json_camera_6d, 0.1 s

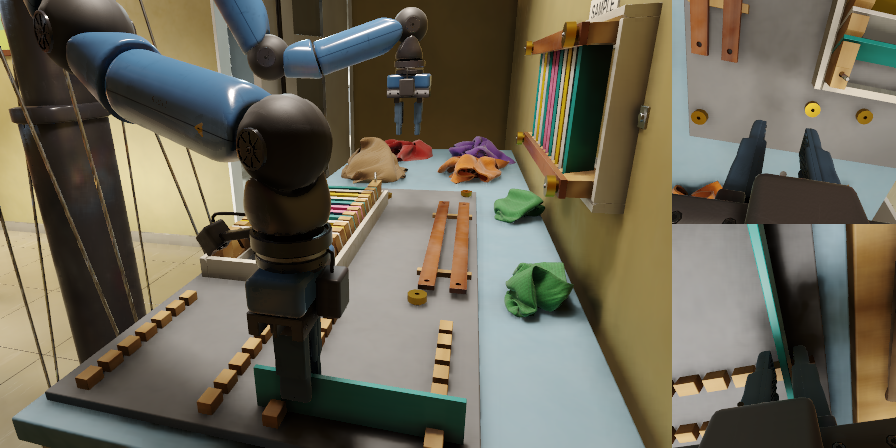R -33 147 425, 3 95 32, -28 32 -91, 17. L 170 -223 1047, 3 95 32, -96 -6 28, 32. Base. Camera 328, -3 -95 -32
{"right": {"position": [-0.033, 0.147, 0.425], "rotation": [0.959, 0.062, -0.275, -0.280, 0.317, -0.906], "gripper": 0.017}, "left": {"position": [0.170, -0.223, 1.047], "rotation": [-0.281, 0.320, -0.905, -0.959, -0.063, 0.275], "gripper": 0.032}, "base": [0.000, 0.000, 0.000]}

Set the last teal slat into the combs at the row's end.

{"right": {"position": [-0.033, 0.146, 0.425], "rotation": [0.959, 0.061, -0.276, -0.280, 0.317, -0.906], "gripper": 0.003}, "left": {"position": [0.170, -0.223, 1.047], "rotation": [-0.281, 0.320, -0.905, -0.959, -0.063, 0.275], "gripper": 0.032}, "base": [0.000, 0.000, 0.000]}
